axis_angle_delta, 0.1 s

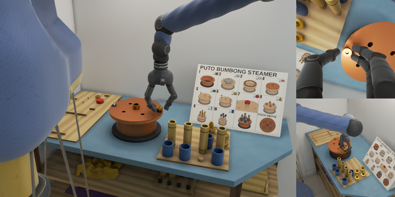R 565 -391 141, 0 -1 -100, -11 99 -1, 33, tips 0 -28 177, 15 27 178, -15 27 178. Base. Camera -616 -450 696, 91 9 -40, 10 -100 0

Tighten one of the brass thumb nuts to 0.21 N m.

position: 0.1 0.0 0.0; rotation: -0.01 0.02 1.00 23.0; gripper: 3.3; thumb: 0.0 0.0 0.0; index: 0.0 0.0 0.0; middle: 0.0 0.1 0.0
base: 0.0 0.0 0.0
